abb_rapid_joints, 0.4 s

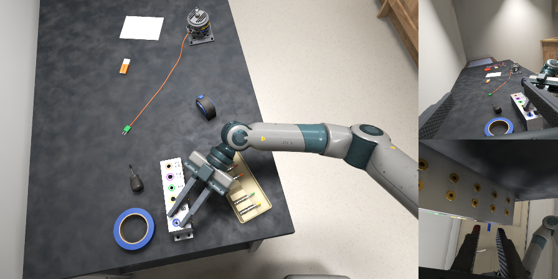R joints 54 26 -55 87 -67 57 120, 626 70 81, -10 94 -33, -100 -10 0, 30. L joints 13 36 23 136 -102 66 -10, 558 294 265, 78 -62 -9, -63 -78 -4, 128. Torso joints 614. Camera 417 79 898, 34 -24 -91, -70 -71 -7
T_ROB_R: MoveAbsJ [54.0,25.7,-55.4,87.2,-66.8,57.2,120.2], vmax, fine, tool0;
T_ROB_R: g_MoveTo 29.7;
T_ROB_L: MoveAbsJ [13.2,36.1,22.8,136.0,-102.3,65.9,-10.2], vmax, fine, tool0;
T_ROB_L: g_MoveTo 128.0;
Set_torso [613.6];

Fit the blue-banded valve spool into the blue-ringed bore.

T_ROB_R: MoveAbsJ [58.1,30.3,-53.0,90.0,-63.0,60.7,123.7], vmax, fine, tool0;
